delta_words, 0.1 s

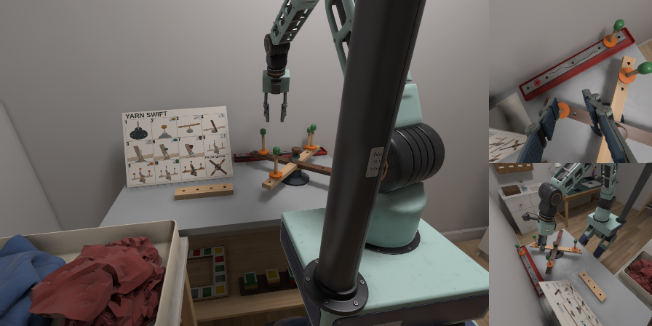R 115 256 955, 4 94 34, 99 0 -11, 46. Base. Camera 487, -1 44 90, 100 3 0

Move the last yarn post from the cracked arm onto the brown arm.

R right 41 down 6 away 31 ccw 6 B500500500
